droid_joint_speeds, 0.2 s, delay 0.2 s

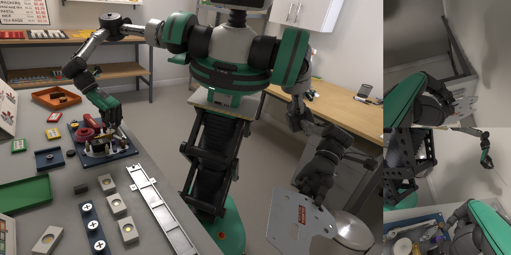R joints 61 93 -72 113 126 -69 -92, 331 -319 87, 4 5 -100, -15 99 4, 6, tips 15 31 124, 16 62 125, 7 43 73, -10 41 65, -22 40 59. L joints -23 16 31 134 55 -60 165, 431 349 127, 98 -16 9, -6 19 98, 0, tips 15 -42 124, 24 -53 125, 7 -53 125, -10 -43 56, -22 -42 51. Torso joints 302. Base. Camera 915 179 537, -82 -27 -51, -37 92 10

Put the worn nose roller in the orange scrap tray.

[0.05, -0.55, 0.05, -0.11, -0.27, -0.57, -0.31, 0.94, 0.000, 0.000, 0.000, 0.000, 0.000, 0.000, 0.000, 0.000, 0.000, 0.000, 0.000, 0.000, 0.000, 0.000, 0.000, 0.00, 0.00, 0.00, 0.00, 0.00, 0.00, 0.00, 1.00, 0.000, 0.000, 0.000, 0.000, 0.000, 0.000, 0.000, 0.000, 0.000, 0.000, 0.000, 0.000, 0.000, 0.000, 0.000, 0.000, 0.000, 0.000, 0.00]
